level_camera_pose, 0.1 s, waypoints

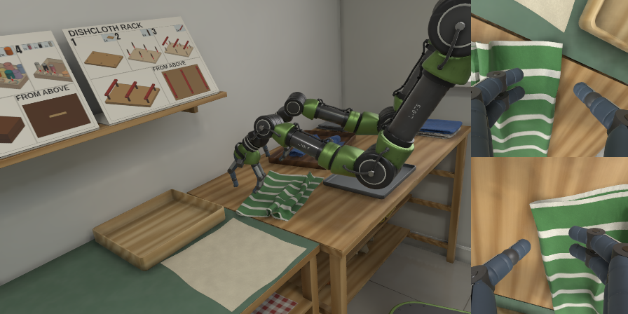R 96 532 1400, -13 99 8, 87 15 -47, 44, tips 0 -31 145, 12 30 146, -12 30 147. L -29 534 1146, -14 99 6, -90 -15 41, 57, tips 0 37 146, 12 -38 147, -12 -36 147. Base. Camera 635, -4 35 94, 99 12 0
R524633600487599508587515453044t500500500i500500500m500500500 L493633537486599506410485541057t500500500i500500500m500500500 B500500500

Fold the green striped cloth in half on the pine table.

R522637601489599506587513452037t500502500i500498500m500497499 L491637537488599505410487541051t500494499i500504499m500505500
